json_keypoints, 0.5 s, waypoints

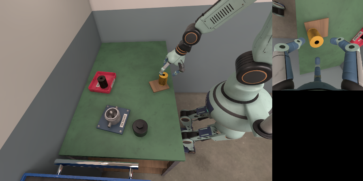R 330 -64 134, 32 -6 -94, 93 -17 33, 78, tips 0 -47 147, 40 24 146, -41 23 146. Base. Camera 371 524 671, 17 -60 -78, -98 -19 -6
{"arm": {"points": [291.3, -57.2, 247.2, 284.7, -55.7, 117.8, 375.5, -72.8, 150.0], "thumb": [0.0, -46.9, 146.7], "index": [40.4, 23.8, 146.5], "middle": [-40.8, 23.4, 146.2]}, "base": [0.0, 0.0, 0.000]}

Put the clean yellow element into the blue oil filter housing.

{"arm": {"points": [302.8, -66.0, 211.6, 296.0, -64.5, 82.2, 387.2, -81.6, 114.5], "index": [40.6, 24.0, 146.4], "middle": [-41.0, 23.4, 146.1]}}
